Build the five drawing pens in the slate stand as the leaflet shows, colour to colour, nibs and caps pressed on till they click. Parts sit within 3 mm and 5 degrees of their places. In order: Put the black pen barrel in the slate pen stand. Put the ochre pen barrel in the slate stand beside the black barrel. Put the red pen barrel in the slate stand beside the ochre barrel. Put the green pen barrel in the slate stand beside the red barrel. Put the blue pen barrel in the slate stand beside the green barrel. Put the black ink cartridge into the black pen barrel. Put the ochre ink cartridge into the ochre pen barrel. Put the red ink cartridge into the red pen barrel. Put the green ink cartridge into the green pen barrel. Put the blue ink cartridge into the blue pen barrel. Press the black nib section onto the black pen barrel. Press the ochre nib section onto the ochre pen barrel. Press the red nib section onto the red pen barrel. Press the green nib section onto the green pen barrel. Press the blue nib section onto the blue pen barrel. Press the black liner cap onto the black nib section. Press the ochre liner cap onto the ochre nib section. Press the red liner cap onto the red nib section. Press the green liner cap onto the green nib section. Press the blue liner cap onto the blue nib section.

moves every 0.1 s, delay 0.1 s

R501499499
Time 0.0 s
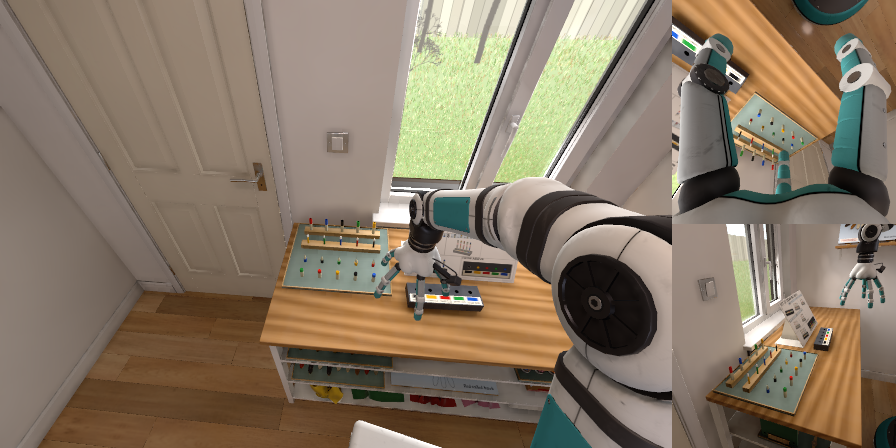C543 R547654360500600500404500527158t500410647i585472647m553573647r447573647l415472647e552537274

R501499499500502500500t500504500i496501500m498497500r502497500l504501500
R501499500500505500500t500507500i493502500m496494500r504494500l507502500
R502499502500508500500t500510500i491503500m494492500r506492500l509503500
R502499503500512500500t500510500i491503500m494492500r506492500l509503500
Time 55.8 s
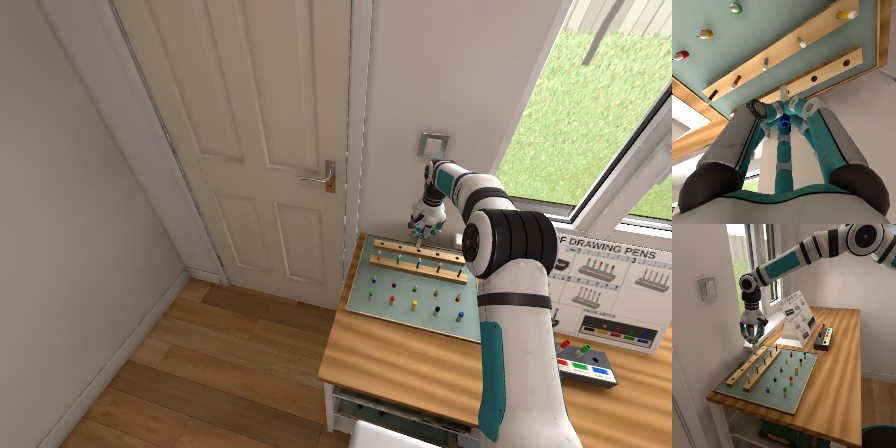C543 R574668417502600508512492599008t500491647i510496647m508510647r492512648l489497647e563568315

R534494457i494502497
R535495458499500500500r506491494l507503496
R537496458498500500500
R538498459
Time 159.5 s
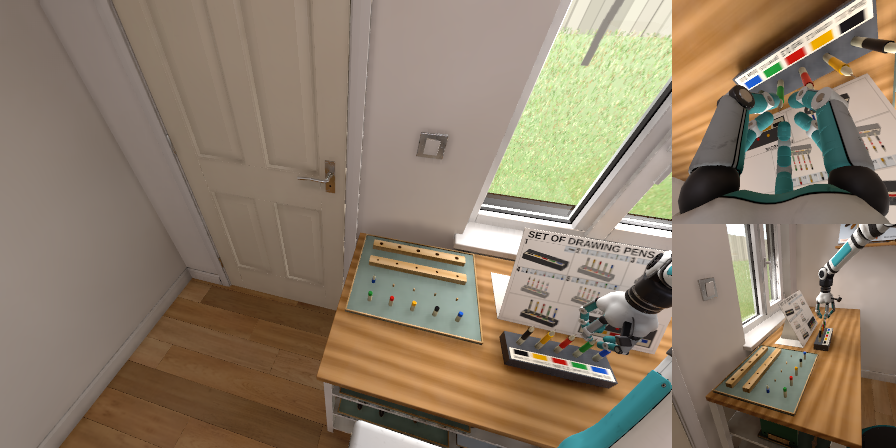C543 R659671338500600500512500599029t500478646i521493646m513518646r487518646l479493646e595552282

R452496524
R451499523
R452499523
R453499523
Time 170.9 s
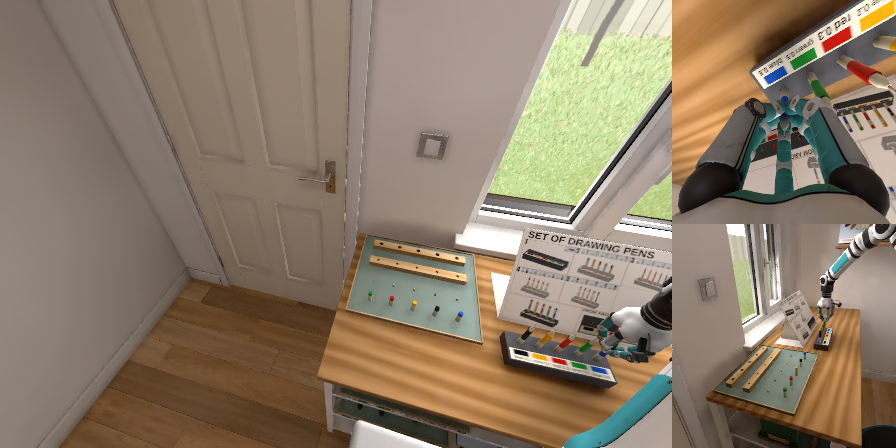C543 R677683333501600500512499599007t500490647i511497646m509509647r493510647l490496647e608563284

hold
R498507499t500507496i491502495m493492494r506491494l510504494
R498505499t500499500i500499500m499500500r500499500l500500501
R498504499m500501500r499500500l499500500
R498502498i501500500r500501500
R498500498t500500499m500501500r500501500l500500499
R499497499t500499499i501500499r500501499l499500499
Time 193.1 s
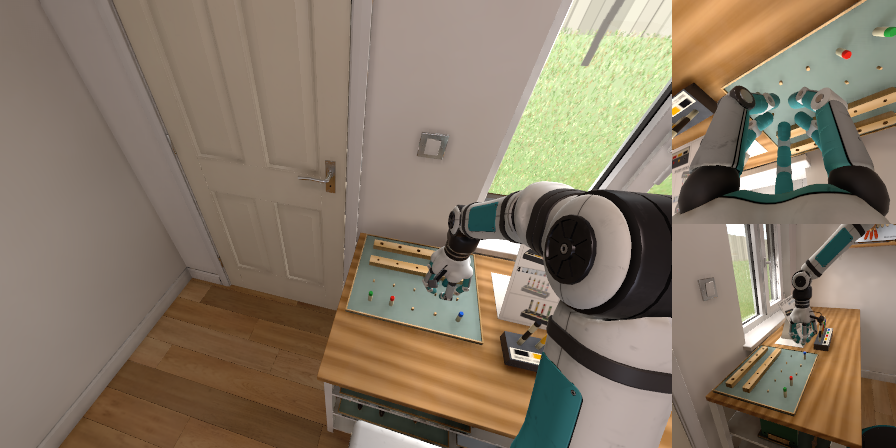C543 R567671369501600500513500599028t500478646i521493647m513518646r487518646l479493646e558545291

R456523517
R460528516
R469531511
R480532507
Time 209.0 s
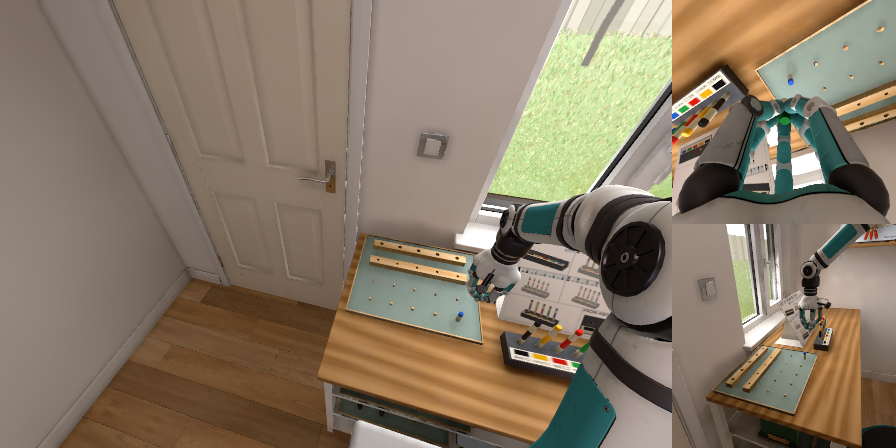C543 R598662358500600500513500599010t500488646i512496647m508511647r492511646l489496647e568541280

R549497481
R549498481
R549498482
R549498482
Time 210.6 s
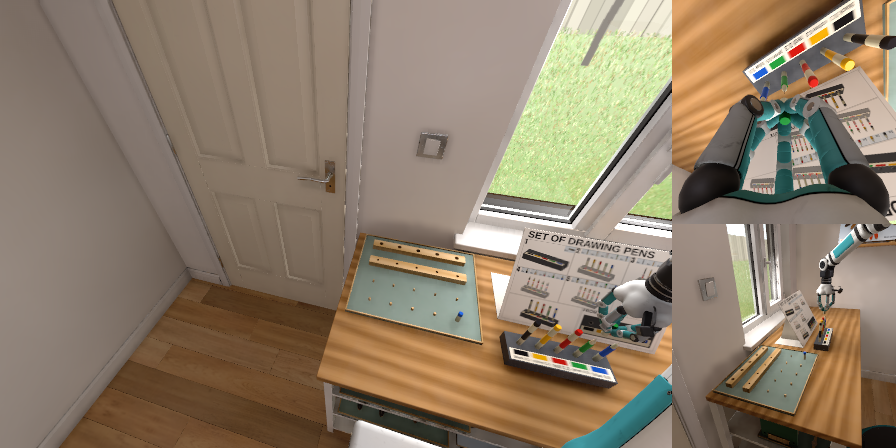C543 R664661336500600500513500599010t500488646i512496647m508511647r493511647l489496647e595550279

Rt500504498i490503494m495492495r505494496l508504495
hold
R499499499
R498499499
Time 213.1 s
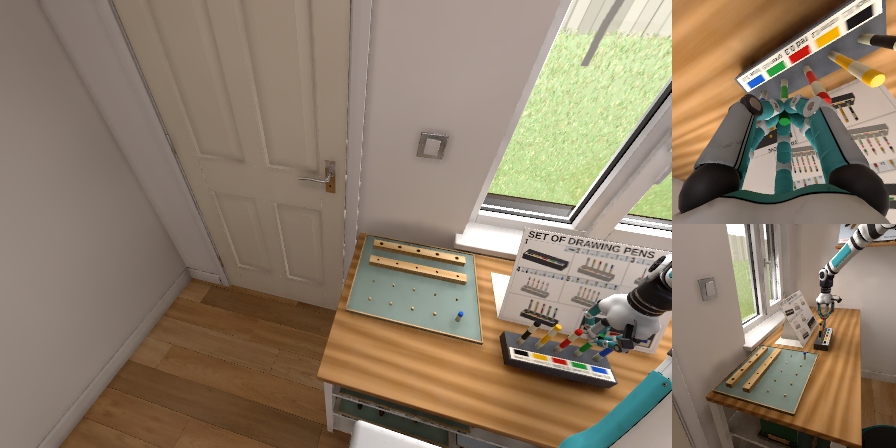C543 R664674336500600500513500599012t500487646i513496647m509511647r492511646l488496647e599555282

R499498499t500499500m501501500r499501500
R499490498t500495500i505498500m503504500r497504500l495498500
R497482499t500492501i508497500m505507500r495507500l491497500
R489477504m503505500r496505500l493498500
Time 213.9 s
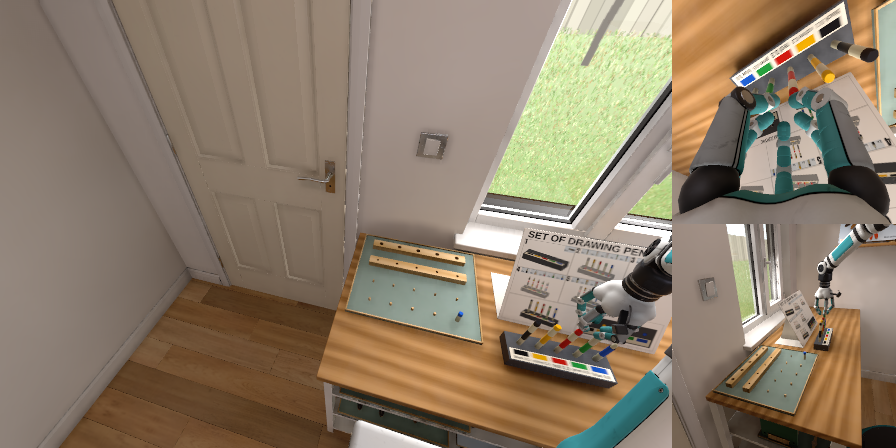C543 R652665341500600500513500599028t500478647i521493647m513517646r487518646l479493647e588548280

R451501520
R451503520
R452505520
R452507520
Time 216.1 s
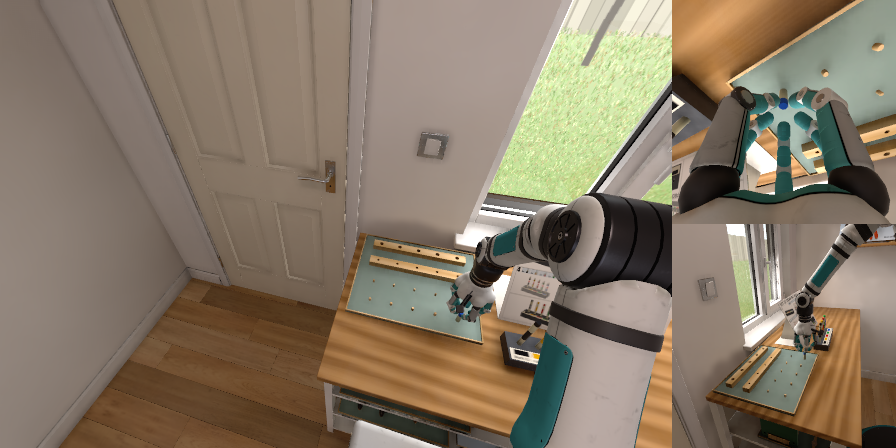C543 R594693365500600500513500599028t500478647i521494647m513518646r487518646l479493647e572554300

hold
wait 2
R501509499t500504500i496501500m498498501r502498501l504501500
R501517498t500506500i495501500m498497501r502497501l505502500
R500517498t500506500i495501500m497496500r503496500l505502500
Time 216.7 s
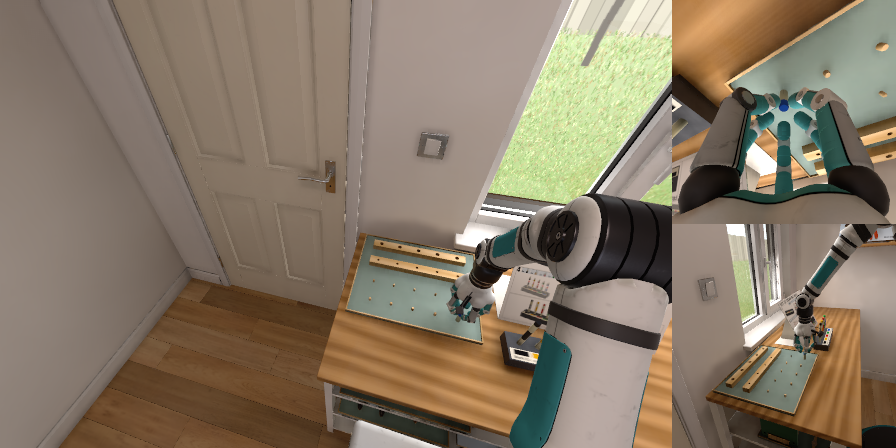C543 R595697365500600500513500599024t500481647i519494647m512516647r488517647l482494647e573556302

R500512499t500506500i495502500m496495500r504495500l505502500
R500507499t500506500i495502500m496495500r504495500l505502500
Rt500506500i494502500m497495500r503495500l506502500
Ri494502499m496494499r504495499l506502499
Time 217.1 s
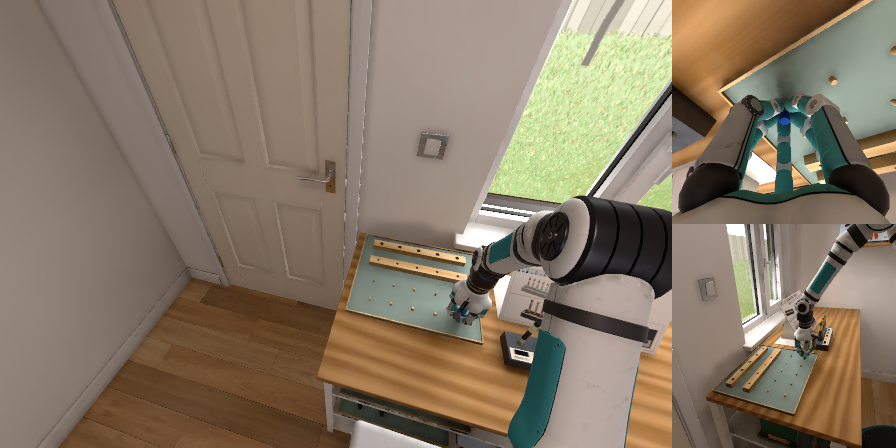C543 R595700365500600500513500599012t500487647i514496647m508512648r491512647l487496647e574558304

Rt500502499i498500499m498497499r502498499l502500499
Rt500506496i494502496m495493495r504494496l506502496
Rt500509494i489503493m493490492r507490493l511504493
Rt500511494i487504492m491488491r509488492l514505492
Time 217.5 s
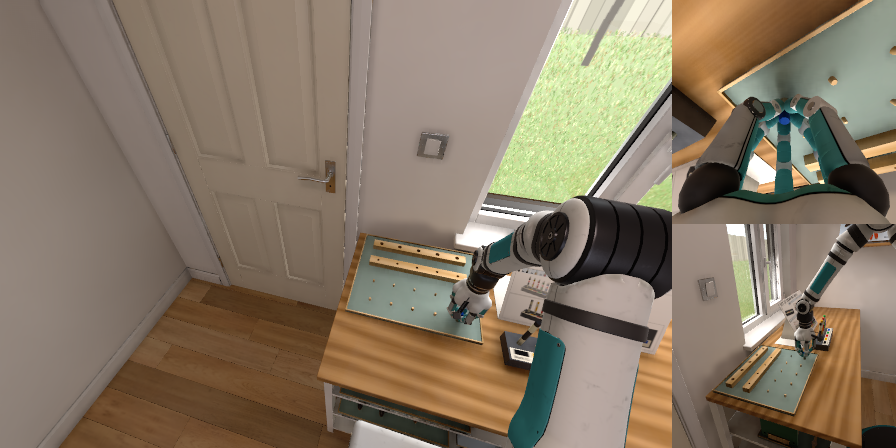C543 R595700365500600500513500599009t500488647i512496647m508511648r492511647l488496647e574558304

Rl513504492
R500497499t500509495i489504493r508489492l512504493
R501490499i490504494m493489493r507490493l510504494
R501480499t500508496i491503495m493490494r507491494
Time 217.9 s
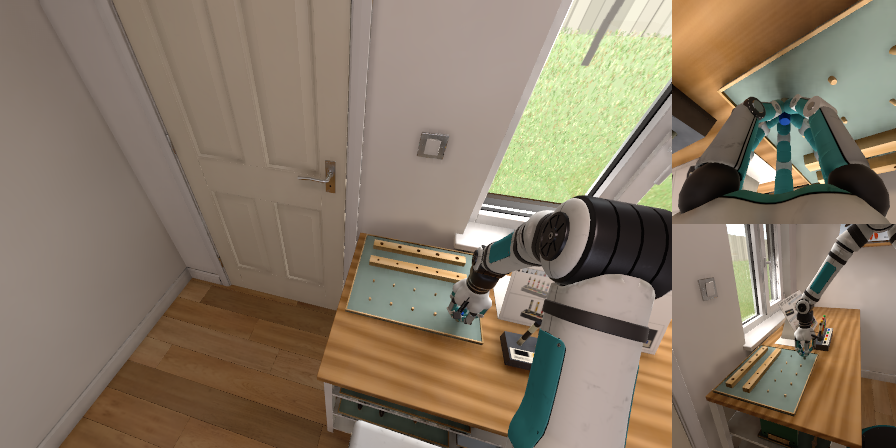C543 R595699365500600500513500599009t500489647i512496646m508511647r492510647l489496647e573557303

R504468497r507492494l509504495
R508460495t500507496m493491494l508503495
R517457492i492503495
R526458489
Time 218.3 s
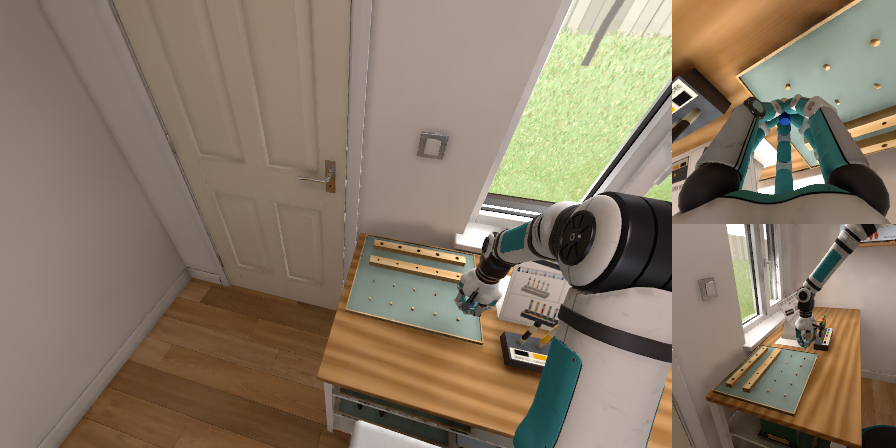C543 R597685364500600500513499599009t500489647i512496647m508511648r492511647l489496647e572552297

R535463486i492503496m494491494r506492495
R540470483
R543476481
R546480480t500507497l507503496
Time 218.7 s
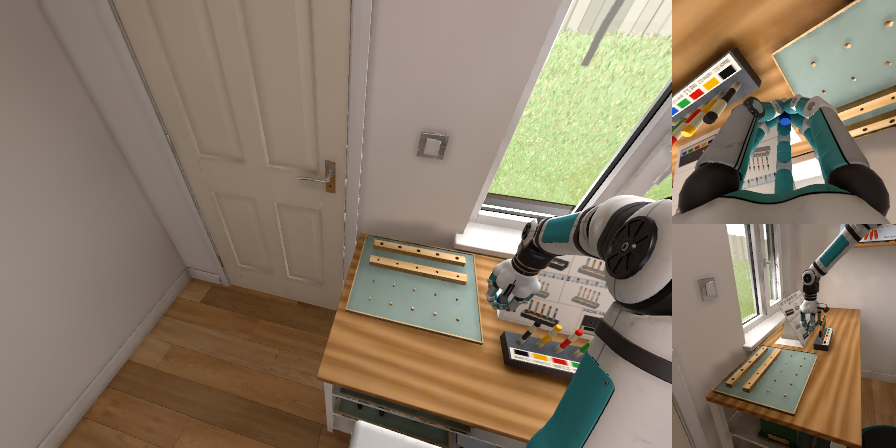C543 R615669357500600500513500599009t500489647i512496647m508511648r492511647l489496647e576545285

R547484480
R548487479
R548490480
R548492480
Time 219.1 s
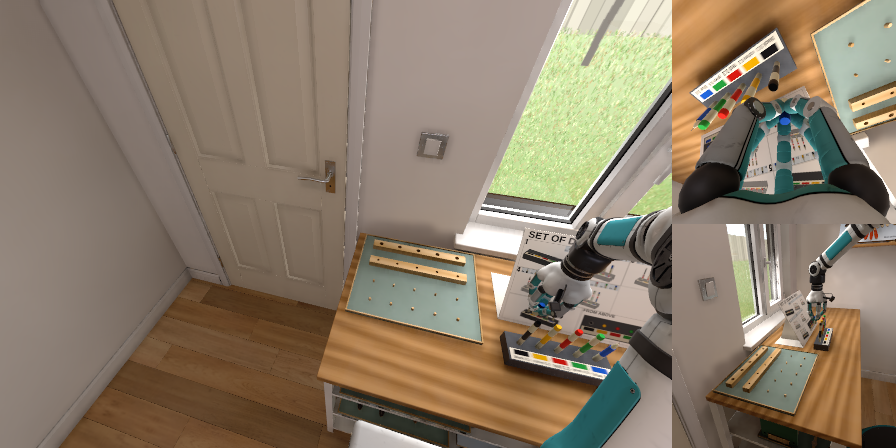C543 R634664349500600500513500599009t500489647i512496647m508511648r492511647l489496647e581545282

R549494479
R549495478
R548497479
R547498480
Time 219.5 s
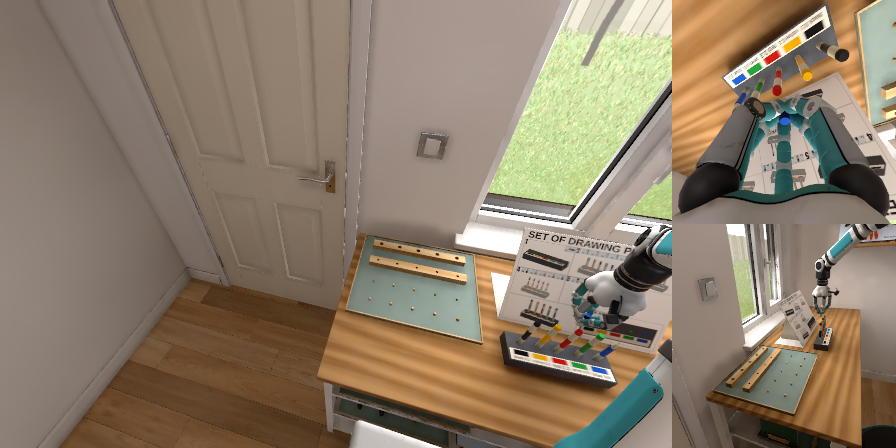C543 R658661340500600500513500599009t500489647i512496647m508511648r492511647l489496647e592550280

R542498482
R535498484
R525499488
R516500492
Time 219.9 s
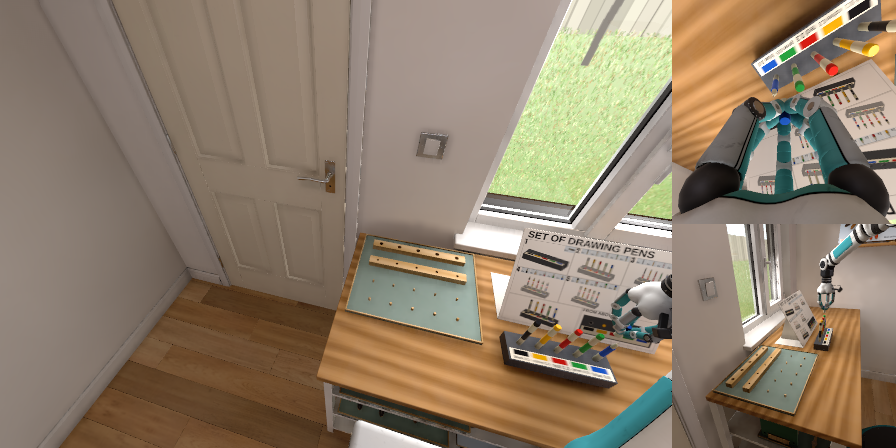C543 R674661334500600500513500599009t500489647i512496647m508511648r492511647l489496647e600554279

R507499497
hold
hold
hold
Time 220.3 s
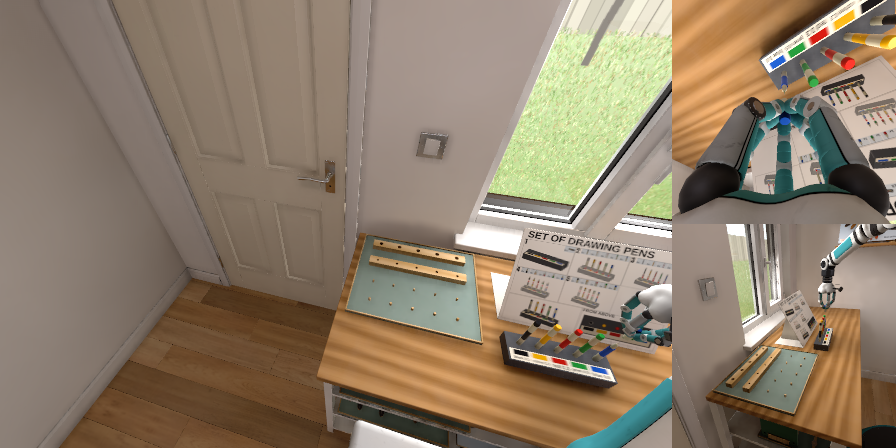C543 R676661333500600500513500599009t500489647i512496647m508511648r492511647l489496647e601555279

hold
R499499499
R498499499
hold
R498499499
hold
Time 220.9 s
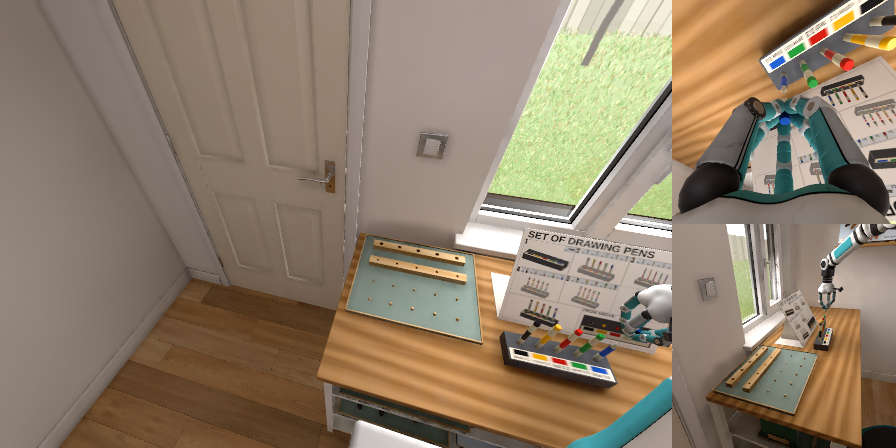C543 R676661333500600500513500599009t500489647i512496647m508511648r492511647l489496647e601555279

hold
hold
R500507499t500510494i488505493m491488491r509489492l510504494
R500516499t500513492i485506490m489485489r510487490l513505492
R500520499r511486490l514505492
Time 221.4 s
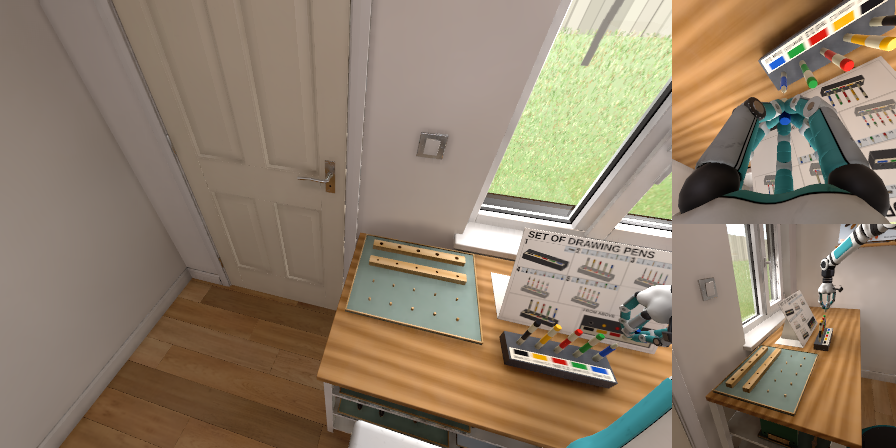C543 R676664333500600500513500599009t500489647i512497647m508511647r492511647l489497647e602556280

R500518499
R499516499i486505491
R499512499
R499509499
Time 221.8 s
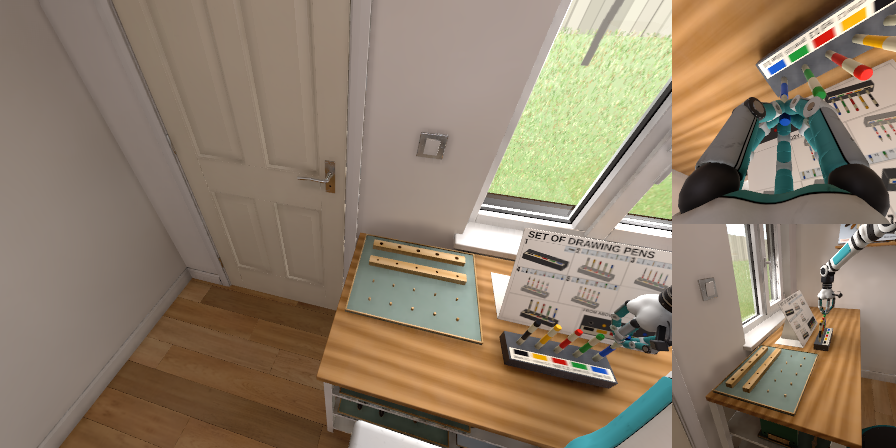C543 R676671333500600500513500599009t500490647i511497646m507511647r492511647l489497647e604558281

R499508499
R499507500
R499507499
R499507499
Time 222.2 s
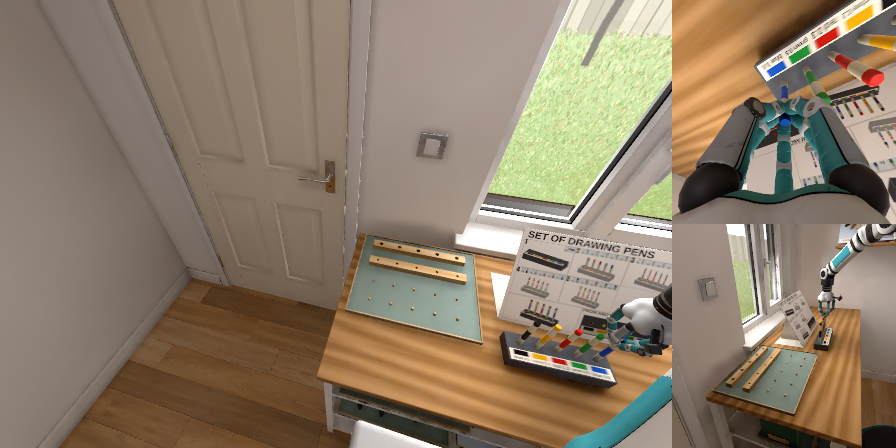C543 R676674333500600500513500599009t500490647i511497646m507511647r492511647l489497647e605559282

hold
hold
R499505499t500506497i493502496m495492495r506493495l507503496
R499504499t500501500i499500500m500499500r500499500l501500500
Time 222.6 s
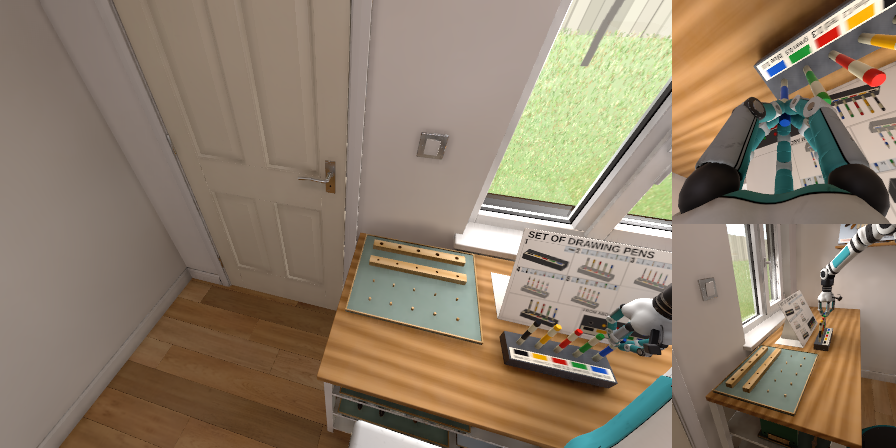C543 R676674333501600501513499599009t500490647i511497646m507511647r492511647l489497647e605559282

R499503499t500499500i501500500m500501500r500501500l499500500
R498502499r500501500
R498501499t500499499m500501499r500501499l499500499
R499497499i501500499m501501499r499501499
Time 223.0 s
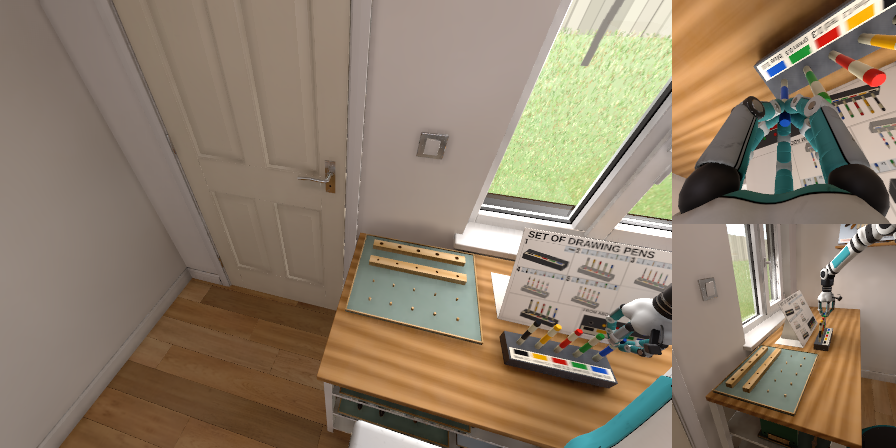C543 R676675333500600500513500599012t500488647i513496647m508513648r491512648l487496647e605559282

R499491499t500495500i505498500m503504500r497504500l495498500
R499484499t500491500i509497500m505506500r495506500l492497500
R499476499t500489500i511496500m506507500r494507500l490497500
R500469500t500489500i511496500m506507499r494508499l490497500
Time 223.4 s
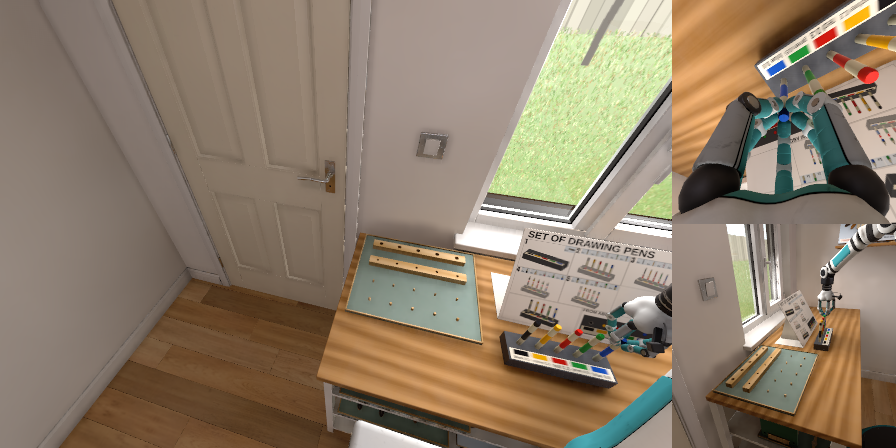C543 R676670333500600500513500599024t500481647i519494646m512517647r488517647l482494646e603557280

R503463502i506497501m504505500r497505500
R507462505i503499501
R512469510m501501500
R515479513
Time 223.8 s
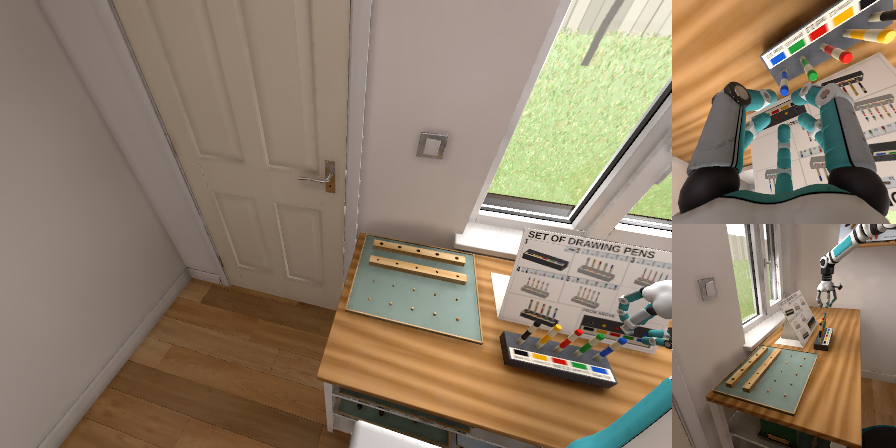C543 R678655335500600500513500599040t500472647i527491647m516523647r484523647l474492646e602555280

R514489512
R510495508
R505498504
hold
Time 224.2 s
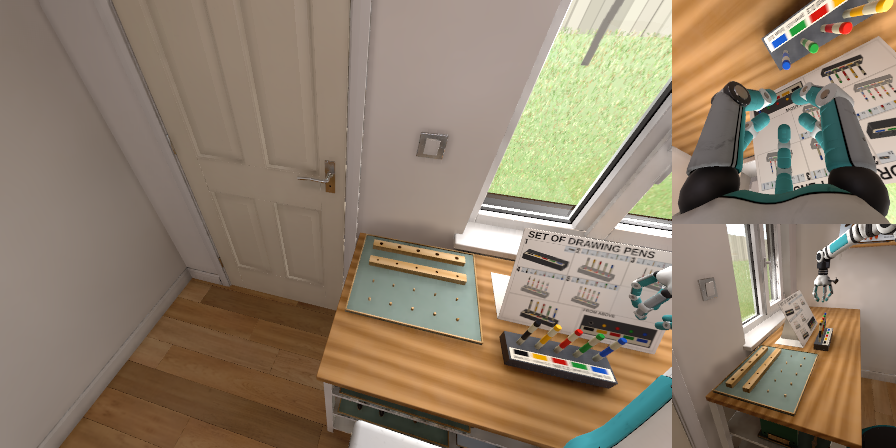C543 R684651340500600500513500599040t500472647i527491647m516523646r484523647l474492646e604560282

hold
hold
hold
hold
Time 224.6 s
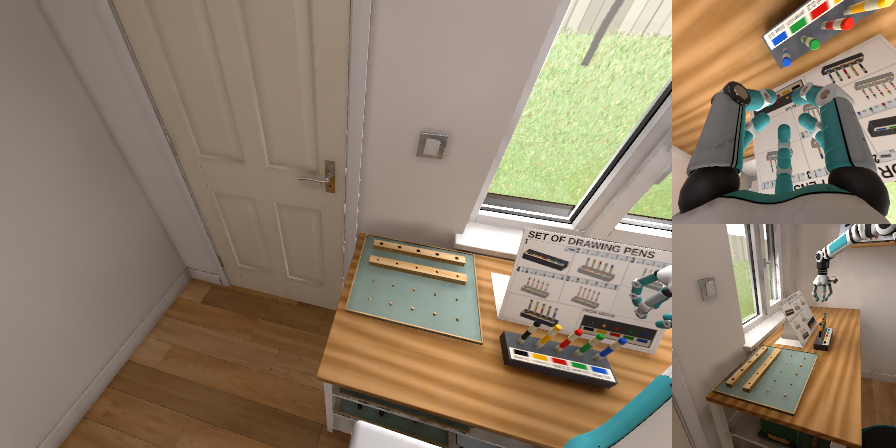C543 R684651340500600500513500599040t500472647i527491647m516523646r484523647l474492646e605560282

hold
hold
hold
hold
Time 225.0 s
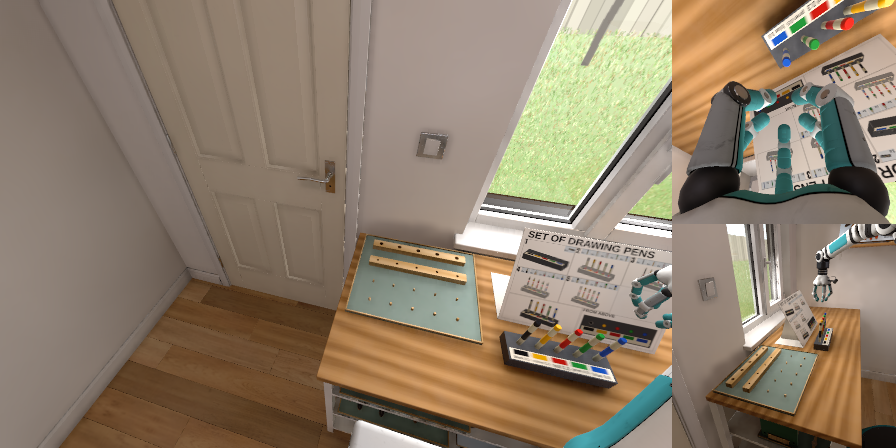C543 R684651340500600500513500599040t500472647i527491647m516523646r484523647l474492646e605559282

done
